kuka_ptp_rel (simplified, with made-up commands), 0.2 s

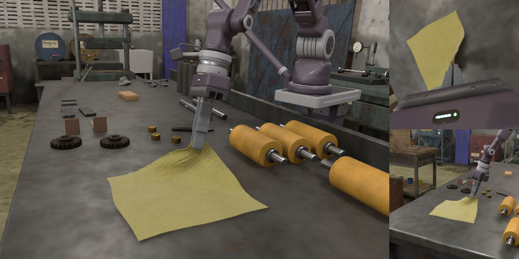R joints -9 41 1 108 1 15 32, 572 31 80, 28 6 -96, -38 -91 -17, 2. Camera 986 524 301, -61 -74 -29, -78 63 2

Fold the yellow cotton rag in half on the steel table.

PTP_REL {A1 -10.07, A2 0.61, A3 -7.84, A4 -0.91, A5 -2.47, A6 0.09, A7 2.94}
GRIP(5.0)
